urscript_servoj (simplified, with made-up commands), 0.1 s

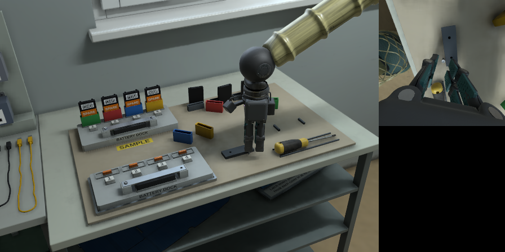R joints 126 40 45 119 106 61 19, 640 -169 55, 0 0 -100, 71 -70 0, 26. Torso joints 500. Base. Camera 71 503 667, 66 -52 -54, -64 -76 -5
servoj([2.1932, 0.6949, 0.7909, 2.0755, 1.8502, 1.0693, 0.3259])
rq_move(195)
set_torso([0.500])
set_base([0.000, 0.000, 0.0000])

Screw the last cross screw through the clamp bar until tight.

servoj([2.1815, 0.6913, 0.7839, 2.0751, 1.8362, 1.0569, 0.3325])
rq_move(214)
set_base([0.000, 0.000, -0.0002])
